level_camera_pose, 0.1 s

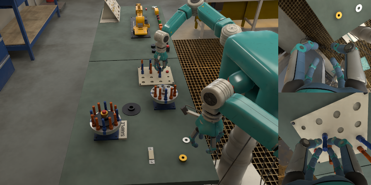R 118 813 1273, 0 100 0, -45 0 89, 21, tips 0 -17 123, 17 0 123, 0 17 123, -17 0 123. L 208 631 519, -1 100 0, -19 0 98, 45, tips 0 29 123, 29 0 123, 0 -29 123, -29 0 123. Base. Camera 890, -1 62 78, 100 2 0
R529703568500600500455500589021t500500500i500500500m500500500r500500500 L552658380499600500481500598045t500500500i500500500m500500500r500500500 B500500500

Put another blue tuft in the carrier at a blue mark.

R529705568 Lt500501500i500500501m500500501r500500501
